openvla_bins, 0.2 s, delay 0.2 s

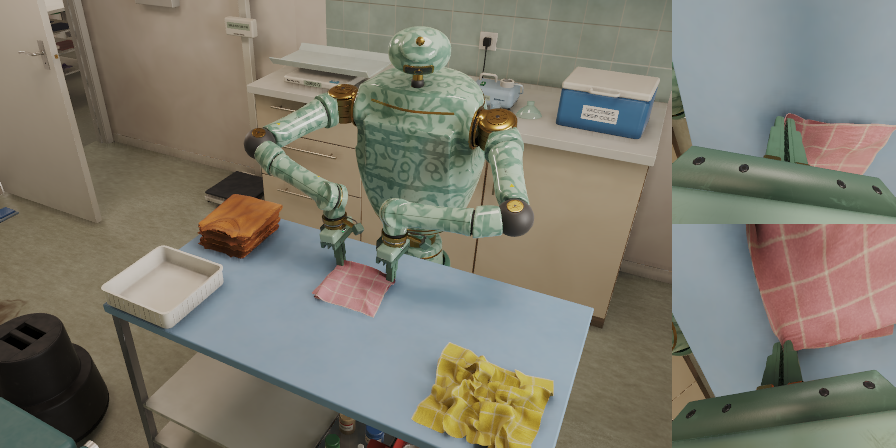R 15 104 1691, 13 85 51, -49 50 -72, 2. L 153 143 1625, -1 82 58, -53 48 -70, 3. Base. Camera 1001, -2 -85 -52

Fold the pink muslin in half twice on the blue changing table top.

132 124 135 132 129 127 2 131 123 134 133 130 126 3 128 128 128
